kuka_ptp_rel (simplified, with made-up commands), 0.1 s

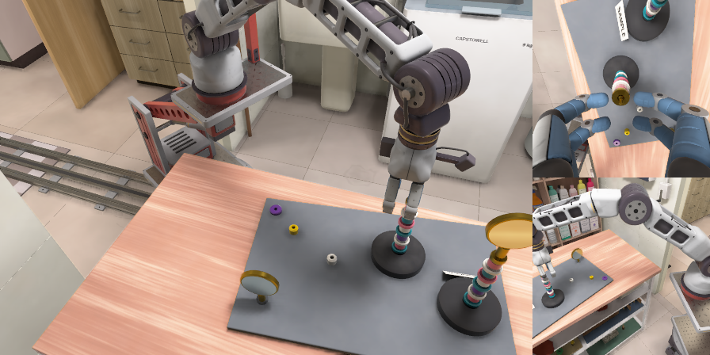R joints 6 50 56 0 74 57, 993 -76 1037, 1 0 -100, 45 -90 0, 31, tips 18 -23 131, 18 23 131, -18 23 131, -18 -23 131. Torso joints 429. Base. Camera 1229 -546 1607, -57 41 -71, 64 76 -7

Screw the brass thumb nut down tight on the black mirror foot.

PTP_REL {A1 0.17, A2 0.56, A3 -1.11, A4 0.02, A5 0.52, A6 -12.03}
GRIP(30.4)
